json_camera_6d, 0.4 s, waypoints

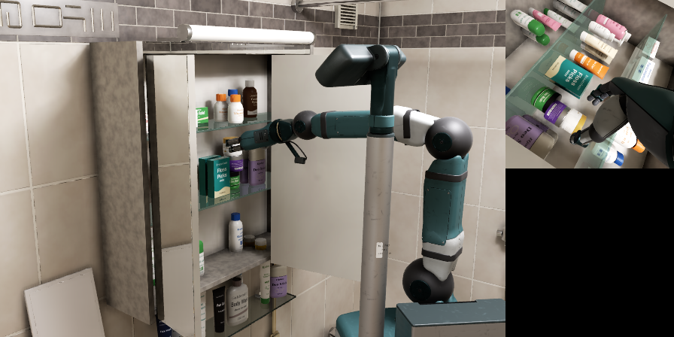R -18 -64 1528, -25 10 96, -96 10 -26, 73, tips 15 3 124, 22 91 126, 4 91 126. Camera 623, 0 -98 -21
{"arm": {"position": [-0.018, -0.064, 1.528], "rotation": [0.122, 0.990, -0.074, -0.961, 0.099, -0.259], "gripper": 0.073, "thumb": [0.015, 0.003, 0.124], "index": [0.022, 0.091, 0.126], "middle": [0.004, 0.091, 0.126]}}

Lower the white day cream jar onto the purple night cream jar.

{"arm": {"position": [0.011, -0.051, 1.493], "rotation": [0.322, 0.916, -0.240, -0.929, 0.258, -0.264], "gripper": 0.089, "thumb": [0.015, -0.005, 0.124], "index": [0.022, 0.099, 0.126], "middle": [0.004, 0.099, 0.126]}}
